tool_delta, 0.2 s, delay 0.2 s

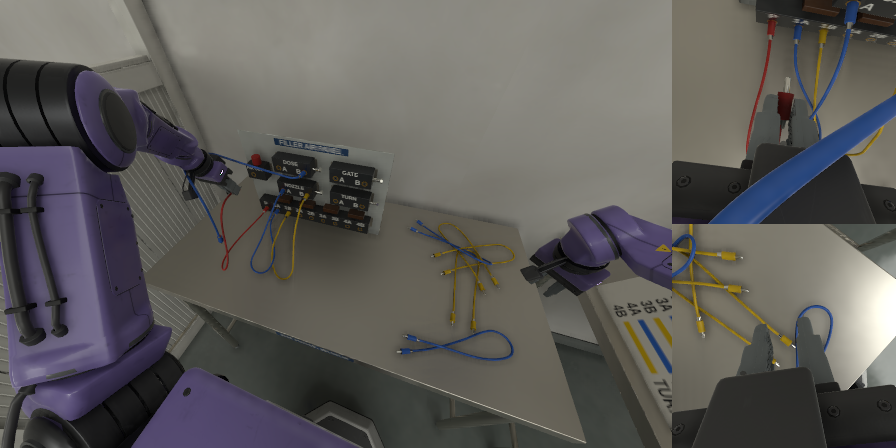R 478 469 260, 25 96 11, 42 0 -91, 25. L -323 430 568, 21 89 39, 93 -6 -35, 13. Base. Head 20 46. Camera 691, 0 72 70, 100 0 0

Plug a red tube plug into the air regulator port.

R499501499500500500500 L573465559509511499487 B500500500 E499500
